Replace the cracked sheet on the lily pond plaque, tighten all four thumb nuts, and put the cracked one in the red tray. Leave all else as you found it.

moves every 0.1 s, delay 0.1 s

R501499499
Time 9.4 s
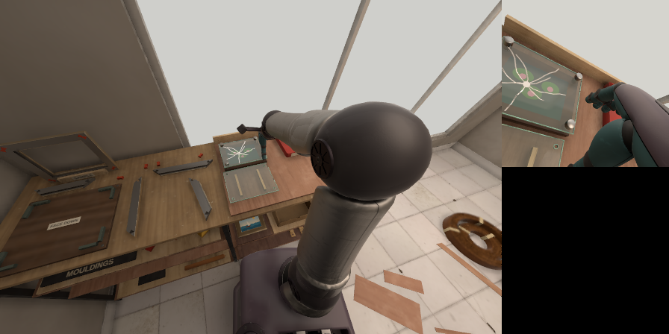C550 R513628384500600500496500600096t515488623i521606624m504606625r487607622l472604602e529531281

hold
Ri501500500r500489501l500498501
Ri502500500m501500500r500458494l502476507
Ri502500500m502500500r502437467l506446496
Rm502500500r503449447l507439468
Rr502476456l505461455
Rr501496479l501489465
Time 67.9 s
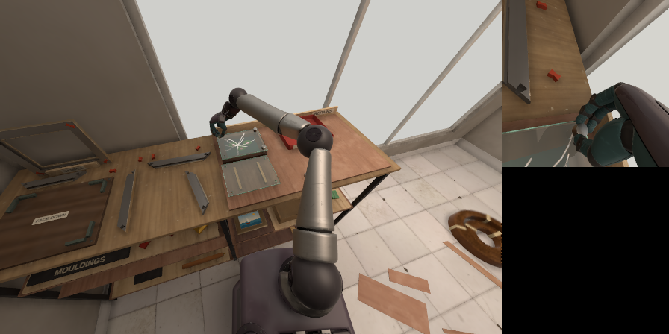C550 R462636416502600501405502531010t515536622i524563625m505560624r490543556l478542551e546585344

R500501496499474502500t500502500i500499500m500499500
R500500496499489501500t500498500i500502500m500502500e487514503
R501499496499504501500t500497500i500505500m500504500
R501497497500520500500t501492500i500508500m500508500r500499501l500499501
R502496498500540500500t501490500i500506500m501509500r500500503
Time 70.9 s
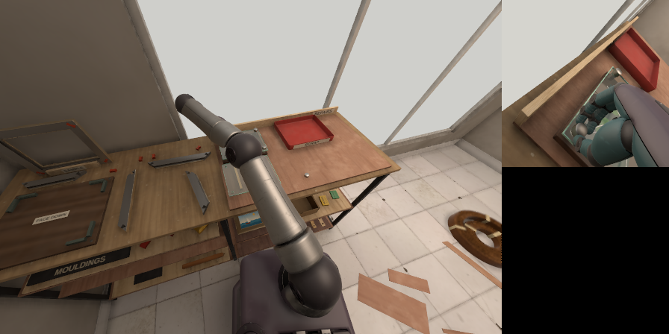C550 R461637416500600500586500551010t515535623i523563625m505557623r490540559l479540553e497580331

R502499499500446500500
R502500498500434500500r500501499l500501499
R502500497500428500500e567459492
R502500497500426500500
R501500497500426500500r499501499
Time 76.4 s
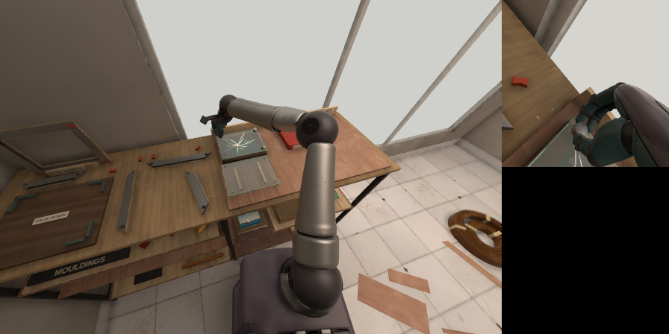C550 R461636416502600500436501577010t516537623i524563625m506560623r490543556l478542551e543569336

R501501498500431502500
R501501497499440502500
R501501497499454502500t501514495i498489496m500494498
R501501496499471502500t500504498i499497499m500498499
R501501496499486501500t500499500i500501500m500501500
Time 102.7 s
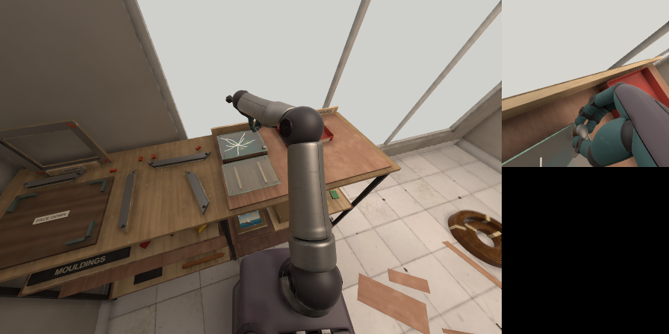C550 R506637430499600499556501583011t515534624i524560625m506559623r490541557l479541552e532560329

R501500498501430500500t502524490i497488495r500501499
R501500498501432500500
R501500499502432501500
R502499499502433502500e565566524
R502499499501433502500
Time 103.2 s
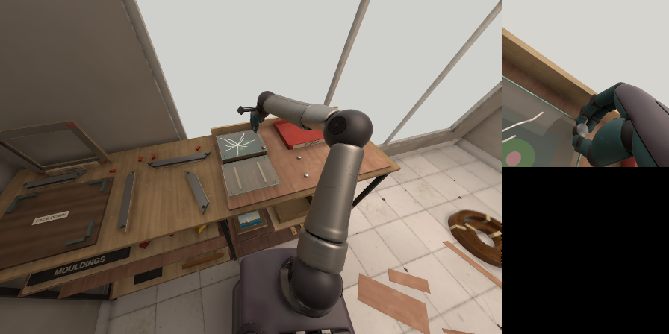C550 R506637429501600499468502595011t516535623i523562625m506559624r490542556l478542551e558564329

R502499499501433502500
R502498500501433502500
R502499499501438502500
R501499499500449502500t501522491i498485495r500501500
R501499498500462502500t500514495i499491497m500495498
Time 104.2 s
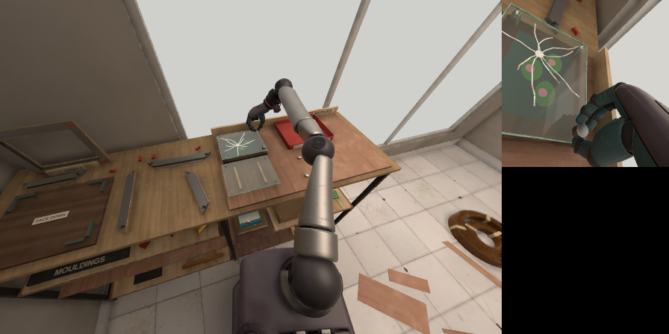C550 R507636429500600500400500507016t516532623i523565625m506562625r490542556l478542551e555595345

R500496498500550500500t499493501i500504500l500498505e548463471
R500497497500560501500m500503501r500499506l500499503e536449466
R499499496500565501500l500499503
R499500497501567501500r500500504l501498503
R499501497501567501500r500500502
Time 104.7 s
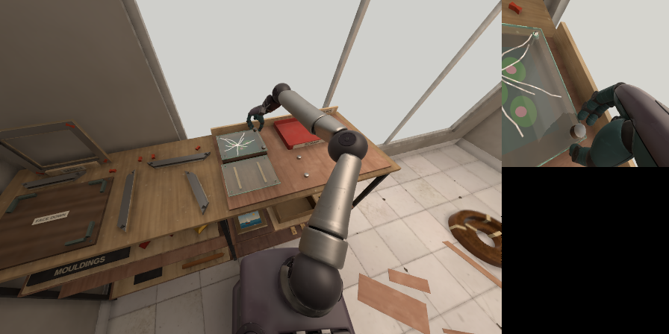C550 R506635429501600499423501564033t515523624i523571625m506571625r490540563l478540555e569581335

R500500498501567501500r500500502l501499502e440437476
R501499499501568501500l500500501
R501496500502570501500r500500501l500501501
R501496501502572500500e423488499
R501495501502575499500l500501501e427508509
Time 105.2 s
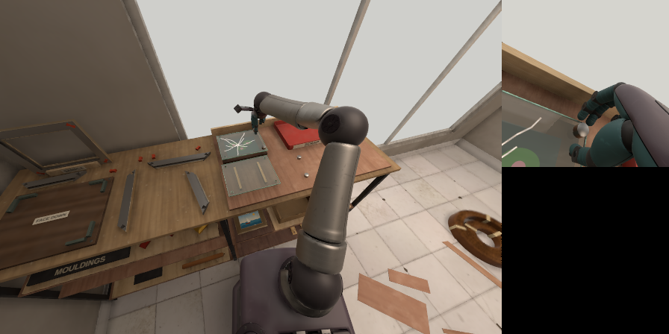C550 R506637429499600498500502600033t515523624i523571625m506572626r490540566l479538558e549558327

R500496501502576499500m500498499e432527520
R499498500501573498500t500508500i501492500m500491499e438542527
R498500498501560498500t500504499i500499500m500497499
R498502497500544499500t500501500i500499500m500499500
R499502497500526499500t500499500i500495500m500496500
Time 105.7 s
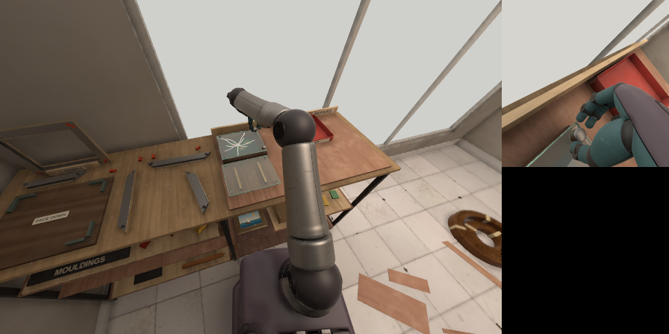C550 R507636430499600500581501558024t515527624i524567625m506566625r490540566l478539559e525566333

Rt500498500i500495500m500496500
Rt500499500i500495500m500495500
R500500498499502500500t500502500i500499500m500499500
Rt501513497i499495498m500496498r500500499l501500499
Rt500505500i500497500m500497500r500500501l501500500
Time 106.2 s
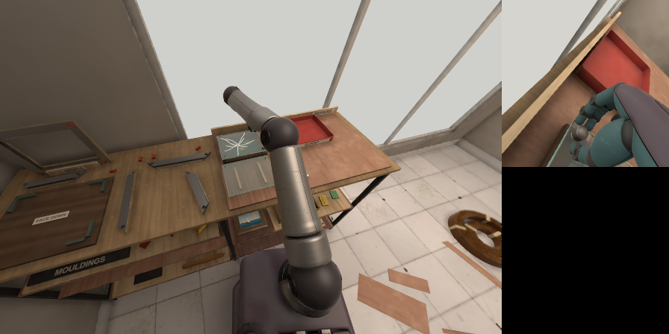C550 R506637429500600501592500539022t515526624i524563625m506562625r490540566l478539559e519572336

Rt500503501
R501499499500497500500t500506499i500497500m500498500r500500499
R501500499500490500500t502516495i499493497m500494497r500500497l500500498
R501500499500478500500t501514495i499494497m500495497
R502499499501460500500t501515494i498493497m500494497r500500497l501500497
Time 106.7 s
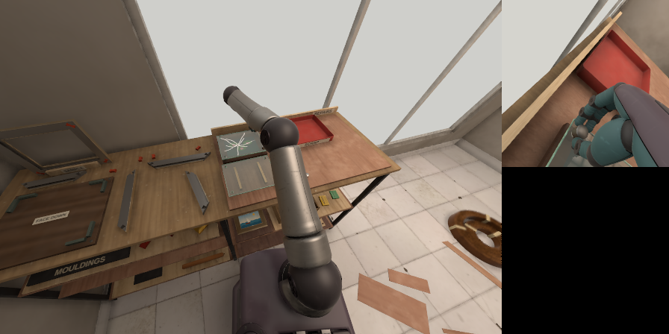C550 R506637429500600500591500541013t516532624i524560625m506560625r490540565l479539559e520572336

R502499499501443500500r500500497
R502499498501432500500t501518494i498490497m500492497l501500498e556462475
R502499498501427500500t502521493i499489497m499491497r500500497l500500498
R502499497500428500500t502524491i499488496m499490496l500500498
R501499497501430500500t502525490m499490495r500500497l500500498
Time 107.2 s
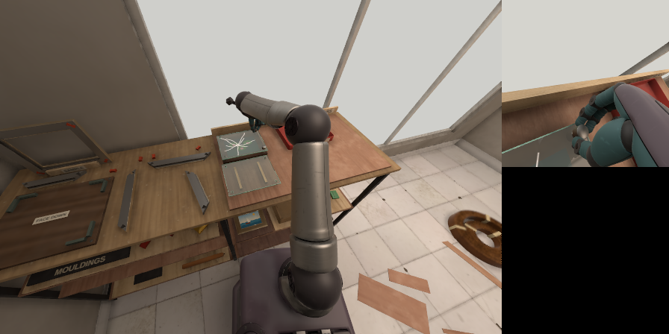C550 R506637430500600499545501589011t516533624i523559625m506559624r491540561l480539555e535558328

R501499498501432501500i498487495l500501498e579526507
R501499499501433501500r499501498
R502499499501433501500l500501499
R502498500501433502500
R503498500501433502500r500501499l500501499
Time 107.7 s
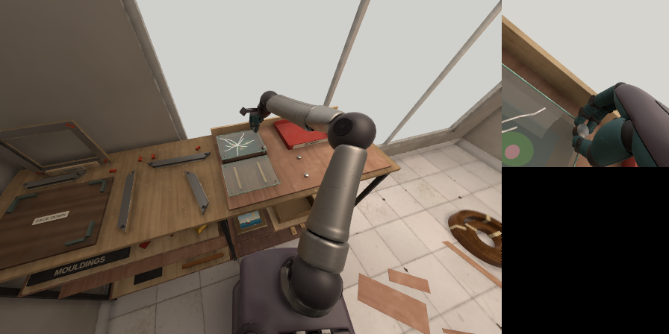C550 R506637429501600499458501591010t516534623i524559625m505558624r490541558l479540552e562566330

R503498500500434502500t501523491
R503498500501436502500t501520492i497488496m501492496r500501499l500501499
R502499499500445502500r500501499
R502499499500456502500t500517494i497490496m500493497
R501499498500471501500t500507498i499496499m499497499
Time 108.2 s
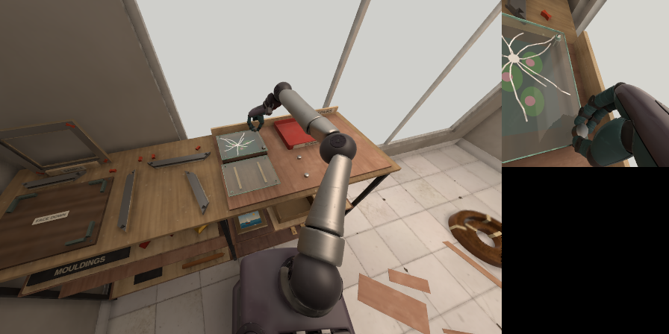C550 R506637429501600500404501529010t516534623i524560625m506558624r490542556l478542551e563590341

R501498498t500499500i501500500m499500500r500499501
R501497498500500500500t500497500i501502500m500503500
R501496498500514500500t499495500i500504500m500504500e523494494
R502495498500531500500t499490500i500509499m500511500r500499502l501498502
R501495498500545500500i499509499m501511500r500501504l501497503
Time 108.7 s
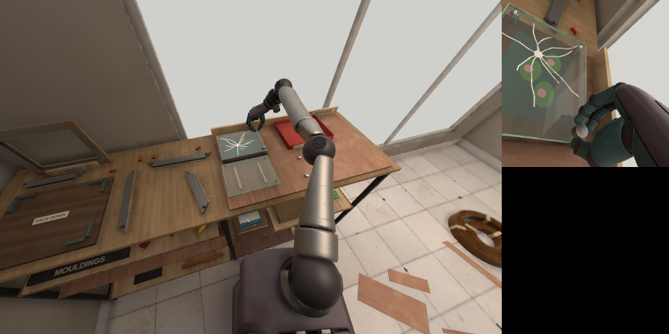C550 R507636429500600500400500510017t516531624i525563626m505561624r490541557l478542551e556595345

R500497497500556500500t499495501i499505500m501507501r500500505l500499504
R499499496500563501500l500499503
R499500496500567501500l500500502
R500501497501567501500r500500502l500500502e470430469
R500501498501567501500l500500502
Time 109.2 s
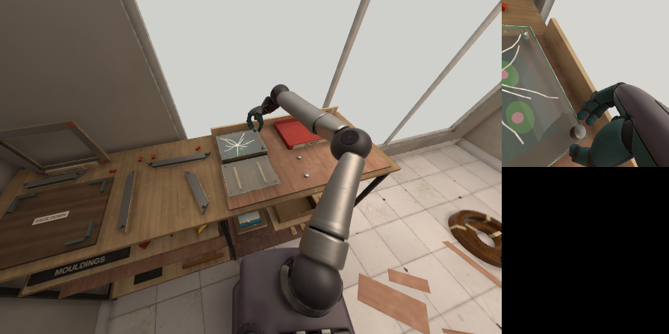C550 R506635429501600499430501571033t515523625i524571625m506571625r490541562l479539556e568577334

R501500499501568501500r500500502
R501497500502569501500r500500502l500500502e424461486
R501495500502572500500
R501495501502574499500r500500502l501500502
R500496501502576499500
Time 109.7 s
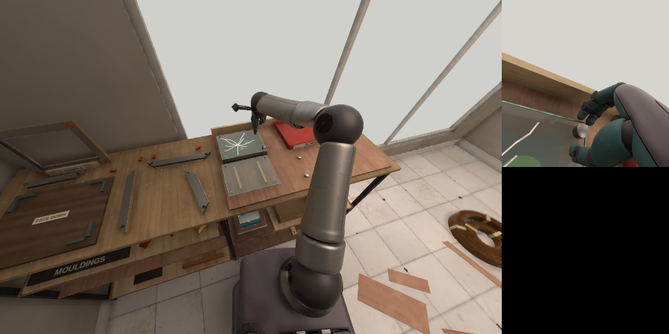C550 R506637429499600498511502599033t515523625i524571625m506571626r490541565l478539558e545557326

R499497501502576499500t500504500i500496500m500496500e435537525
R498499499501566499500t500506500i500489500m500489500
R498501497500551499500
R499502496500533499500t500505500i500494500m500494500
Rt500503499m500499499
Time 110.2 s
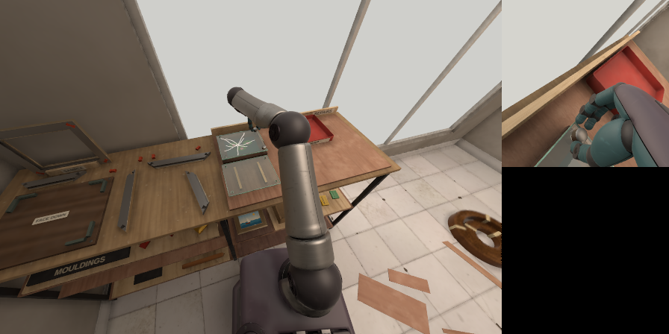C550 R507636430499600501585501552020t515527625i524562626m506562626r490541566l479539560e523567333

Rt501511497i499495498m500495498r500500498l500500499
Rt502521493i498490497m500490496r500500497l500500497
Rt503527489i498486495m499487494
Rr500500497l501500497
R501499499t502526490m499488494r500500497l501501497
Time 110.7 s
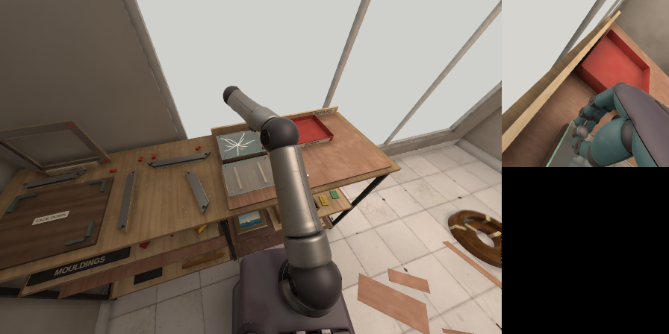C550 R506637429499600501592500538011t516533624i524559625m506559625r490541564l479539557e519572336

R501499499500493500500i497487495
R501499499500485500500t502524491r499500497l500500498
R502498499500467500500t502521492i497489496m500490496l500500498
R502499499500449500500t501514495i498493497m500493497r500500497l500500498
R502499499500435500500t500509497i498495498m500496498r500501497l500501498e552460475
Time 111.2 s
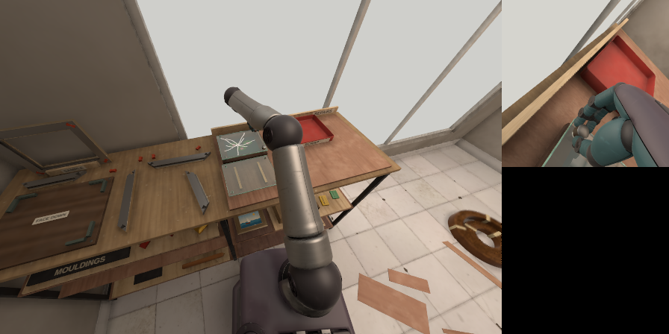C550 R506637429500600500587500550010t516533624i524558625m506559624r490541560l479540554e522568334

R502499498500428500500t500510497
R502499498501427500500t500513496i499494498m500495498l500501499
R501499497501429500500t500521493i498490497m500492497r500501499l500501499e574500494
R502499498501431500500t501526490i498487495m500490495
R502499498501432501500i497486495m500489495r500501499
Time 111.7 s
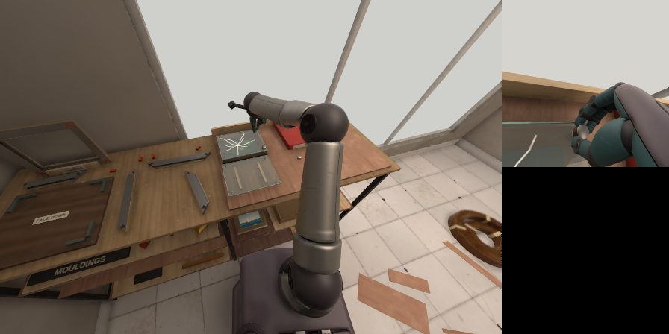C550 R506637429500600499516501599011t516533624i524559625m506558624r490542557l478541551e543557327

R502499499501433501500m500488494
R503498500502433502500t500522491i497487495
R503498500501433502500t500520492i498488495m500489495
R503498500501434502500t499518494i498489497m499491496e514574533
R503498501501435502500t499516495i499490497r499501500
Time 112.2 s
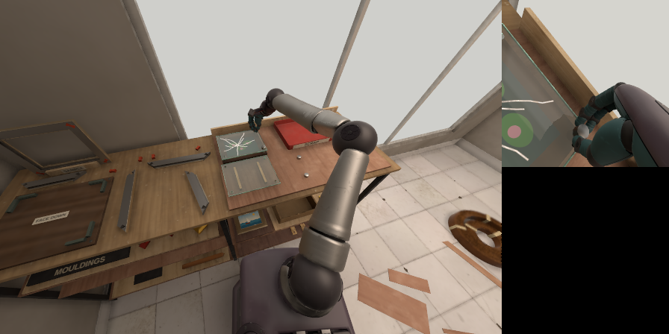C550 R506637429502600499434502575010t516534624i524559625m506559625r490542556l478541551e567575333

R503498500500441502500t499515495i498491497m499492497
R502499500500451502500t498511496i499492497m500494497
R501499498499465502500t499506499i499496499m500497499
R501499497500479501500t500501500i500500501m500499500r501500500
R501498497500494501500t500498500i500502500m500502500
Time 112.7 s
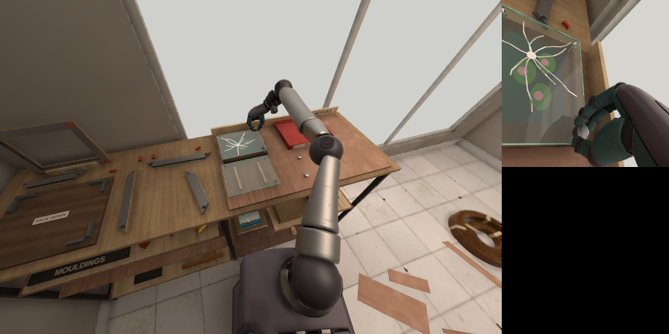C550 R507637430500600501401500513011t516533624i524560626m505559625r489543556l478541551e557595344

R501497497500508500500t500496500i500504500m500504500
R501496498499524500500t500490500i500511499m500510500r500499502l500499501
R500496498499540500500t499491500i499511499m501511499l501497503
R500497498500553500500t499494500i499506499m501507499r500498506l500498505e546460470
R500498497500561501500m501502500r499499504
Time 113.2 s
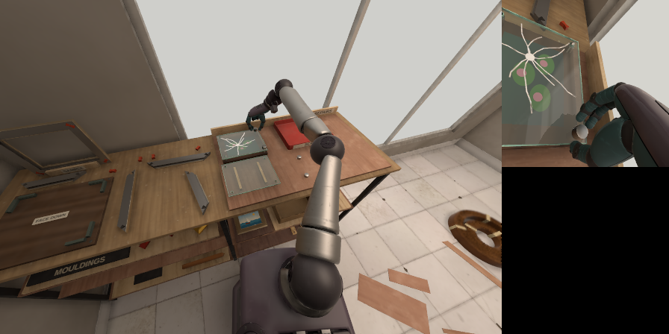C550 R507636429500600500403500524030t516525624i524570626m505569625r490542558l478540552e561592342

R499499496501566501500l500500502
R499500497501567501500r500500502l501500502
R499501497501567501500r500500502
R500500498501567501500r500500502e437441477
R501498499501568501500r500500502l500500502
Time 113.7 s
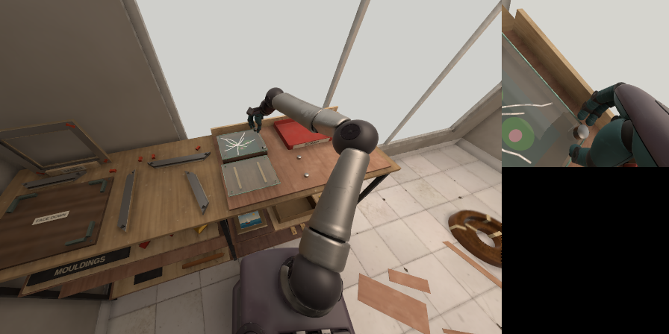C550 R506636429501600499453502588034t515522624i523571625m506571625r490541563l479539557e564568330

R502496500502570501500r500500502
R501495501502573500500l500500502
R500495501502575499500r500499501e427511512
R499496501502577499500e432531522
R499498500501571498500t500511500i500490500m500489500e441544528
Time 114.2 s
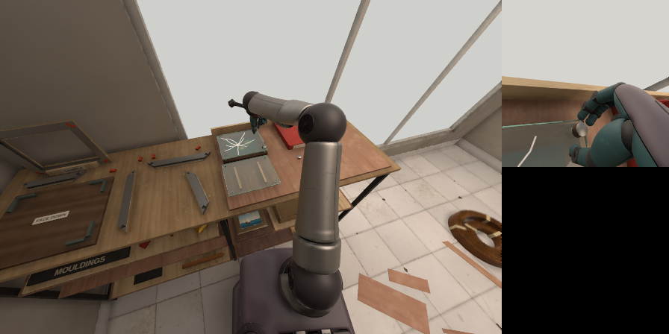C550 R507636429498600499541502591034t515522624i523571625m506571625r490541566l479539559e536557327

R498501498501558498500i500489500
R498502497500540499500t500503499i500497500m500499499
R498502496500523499500t501509497i499497499m500497498r500500499l500500499
Rt502520493i499492497m499491496r500500497l501500497
Rt503527490i498487496m499485495
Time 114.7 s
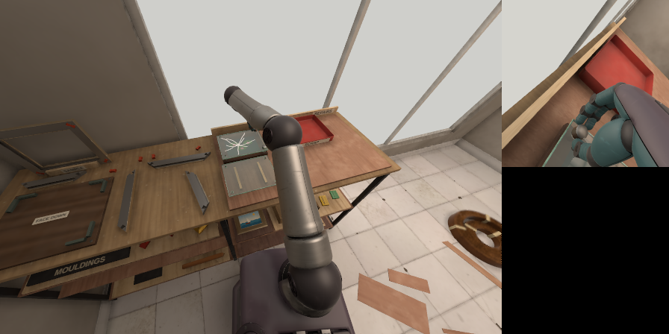C550 R506636429499600501591500542018t515531623i523564625m507564625r490540566l478539559e520571335

R501500499m499489496r500500497l501501497
R501500499i498487496r500500497l501501497
hold
R501500499500496500500r500500497l500500498
R501500499500489500500l500500498
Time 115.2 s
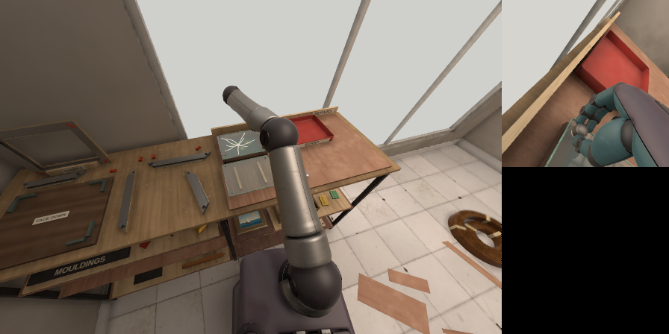C550 R506636429500600501592500538011t516535623i523562625m505560624r490540561l479540555e519572336

R502500499500475500500r500501497l500500498
R502500499500456500500
R502500498500440501500e548459476
R502500498500430501500r500501499l500501499
R501500498500426500500
